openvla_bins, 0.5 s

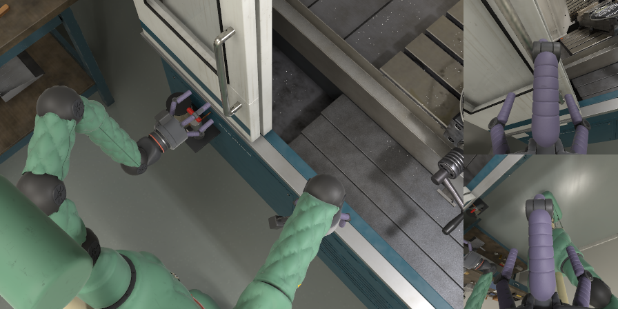R 189 169 1475, 5 39 92, 66 68 -32, 102. L -75 -134 1807, 75 -62 22, 66 68 -33, 102. Camera 2778, -6 -38 -92

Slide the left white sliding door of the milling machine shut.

128 128 128 128 128 128 255 149 109 134 130 128 128 220
